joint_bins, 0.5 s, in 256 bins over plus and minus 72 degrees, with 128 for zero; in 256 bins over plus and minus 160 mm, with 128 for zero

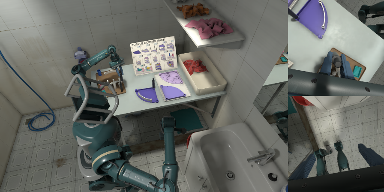R joints 107 52 -85 116 -72 102 -103, 380 -202 182, 0 0 -100, -18 -98 0, 110. L joints 64 103 -44 100 -60 103 -70, 304 478 207, 8 -34 -94, -97 -24 0, 20. Torso joints 347. Base. Camera 118 -654 1165, 21 64 -74, 93 -37 -6

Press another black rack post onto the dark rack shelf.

128 128 128 128 128 128 128 255 118 102 123 117 110 116 118 0 128 128 128 128
